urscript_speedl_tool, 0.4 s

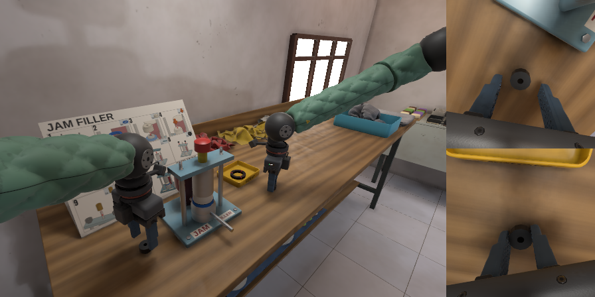R 173 424 632, 0 100 0, 42 0 91, 28. L -173 398 376, 0 100 0, 83 0 -55, 50. Base. Camera 443, 1 42 91, 100 -2 0

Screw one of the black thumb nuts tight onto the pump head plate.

speedl(in_tool([0.019, -0.024, -0.085, 0.00, 0.00, -0.06]), a=5) # right
rq_move(255) # right
speedl(in_tool([0.001, 0.000, 0.000, 0.00, 0.00, 0.00]), a=5) # left
rq_move(140) # left
set_base([0.000, 0.000, 0.000])
